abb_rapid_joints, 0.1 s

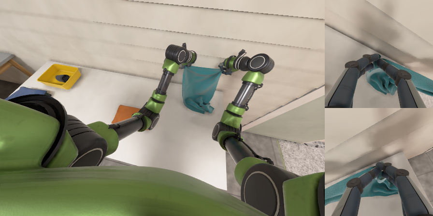R joints 10 32 105 45 -92 109, 714 -239 1123, 57 1 -82, -28 -94 -21, 0, tips 0 -3 146, 12 2 147, -12 12 147. L joints -19 33 103 20 -78 127, 707 -6 1123, 57 1 -82, 33 -92 22, 0, tips 0 3 145, 12 -9 148, -12 -18 145. Torso joints 623. Base. Camera 99 13 1610, 47 11 -88, 22 -97 0
T_ROB_R: MoveAbsJ [10.2,32.2,105.2,45.4,-91.6,108.6], vmax, fine, tool0;
T_ROB_R: g_MoveTo 0.0;
T_ROB_R: Set_thumb [0.0,-3.5,146.0];
T_ROB_R: Set_index [11.5,1.8,147.1];
T_ROB_R: Set_middle [-11.5,11.8,146.6];
T_ROB_L: MoveAbsJ [-19.1,33.1,103.2,20.1,-78.3,126.8], vmax, fine, tool0;
T_ROB_L: g_MoveTo 0.0;
T_ROB_L: Set_thumb [0.0,2.7,145.2];
T_ROB_L: Set_index [11.5,-8.6,147.9];
T_ROB_L: Set_middle [-11.5,-18.4,145.0];
Set_torso [623.0];
Set_base [0.0,0.0,0.0];

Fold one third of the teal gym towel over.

T_ROB_R: MoveAbsJ [9.0,34.6,107.9,45.4,-93.2,110.5], vmax, fine, tool0;
T_ROB_R: Set_thumb [0.0,6.2,141.6];
T_ROB_R: Set_index [11.5,-5.8,143.6];
T_ROB_R: Set_middle [-11.5,4.4,143.9];
T_ROB_L: MoveAbsJ [-17.8,35.4,106.3,21.0,-82.5,125.6], vmax, fine, tool0;
T_ROB_L: Set_thumb [0.0,-5.6,141.0];
T_ROB_L: Set_index [11.5,2.9,143.5];
T_ROB_L: Set_middle [-11.5,-18.1,144.9];
